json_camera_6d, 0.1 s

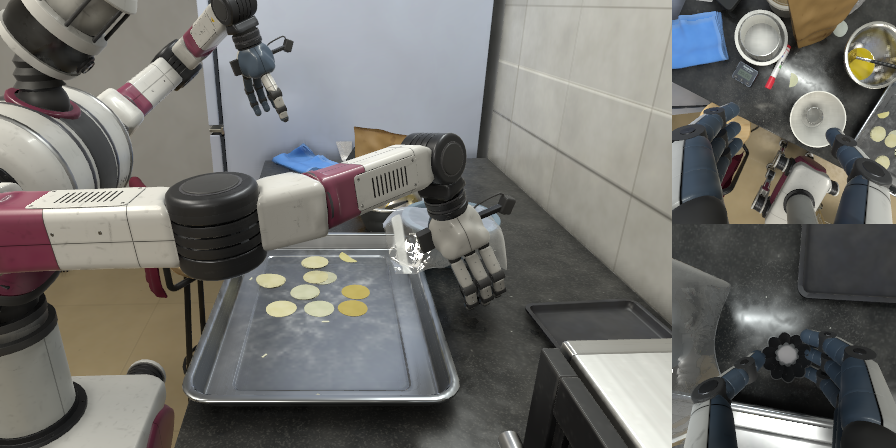R 219 98 823, 37 82 45, 23 39 -89, 45, tips 0 -30 144, 23 27 146, 0 32 147, -23 27 146. L -141 -259 1173, 29 82 50, 44 35 -83, 99, tips 0 59 145, 23 -58 147, 0 -58 146, -23 -58 147. Camera 460, 0 -92 -40
{"right": {"position": [0.219, 0.098, 0.823], "rotation": [0.902, -0.430, 0.043, 0.228, 0.388, -0.893], "gripper": 0.045, "thumb": [0.000, -0.030, 0.144], "index": [0.023, 0.027, 0.146], "middle": [0.000, 0.032, 0.147], "ring": [-0.023, 0.027, 0.146]}, "left": {"position": [-0.141, -0.259, 1.173], "rotation": [0.853, -0.457, 0.253, 0.435, 0.354, -0.828], "gripper": 0.099, "thumb": [0.000, 0.059, 0.145], "index": [0.023, -0.058, 0.147], "middle": [0.000, -0.058, 0.146], "ring": [-0.023, -0.058, 0.147]}}

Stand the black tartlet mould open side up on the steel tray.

{"right": {"position": [0.209, 0.077, 0.811], "rotation": [0.903, -0.428, 0.043, 0.227, 0.390, -0.893], "gripper": 0.030, "thumb": [0.000, -0.029, 0.144], "index": [0.023, 0.028, 0.146], "middle": [0.000, 0.027, 0.146], "ring": [-0.023, 0.027, 0.146]}, "left": {"position": [-0.141, -0.259, 1.173], "rotation": [0.853, -0.456, 0.253, 0.435, 0.355, -0.828], "gripper": 0.100, "thumb": [0.000, 0.059, 0.145], "index": [0.023, -0.057, 0.147], "middle": [0.000, -0.057, 0.147], "ring": [-0.023, -0.058, 0.147]}}
